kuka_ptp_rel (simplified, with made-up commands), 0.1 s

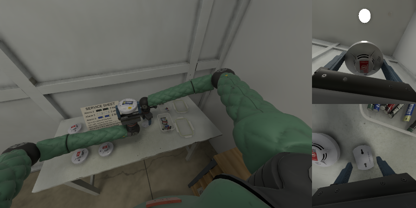R joints 83 36 -113 104 76 -66 -42, 707 -116 44, 0 0 -100, -91 -42 0, 72. L joints 58 30 -96 110 -125 -100 -84, 569 -1 377, 0 -1 100, 0 -100 -1, 99. Torso joints 754. Base. Head -17 42. Camera 145 -25 759, 70 -22 -68, -29 -96 0

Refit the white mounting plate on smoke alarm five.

R: PTP_REL {A1 -0.53, A2 -0.22, A3 -0.11, A4 -0.49, A5 -0.39, A6 0.36, A7 -0.03}
L: GRIP(89.4)
